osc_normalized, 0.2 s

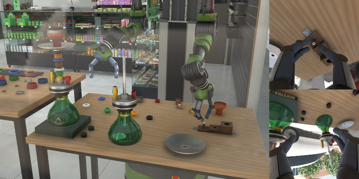R 469 -123 931, 49 41 -77, -64 77 0, 101, tips 0 -60 145, 12 58 146, -12 58 147. L 303 329 763, 3 6 -100, -89 46 0, 21, tips 0 19 145, 12 -18 146, -12 -19 146. Base. Camera 1451 727 1277, -79 -54 -31, -56 83 0

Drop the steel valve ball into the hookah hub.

[0.000, 0.000, 0.000, 0.000, 0.000, 0.000, -0.60, 0.000, 0.000, 0.000, 0.000, 0.000, 0.000, 0.000, 0.000, 0.000, -0.006, -0.001, -0.075, 0.003, -0.012, 0.000, 0.67, 0.000, 0.015, 0.008, 0.000, -0.015, 0.005, 0.000, -0.006, 0.007, 0.000, 0.000, 0.000]
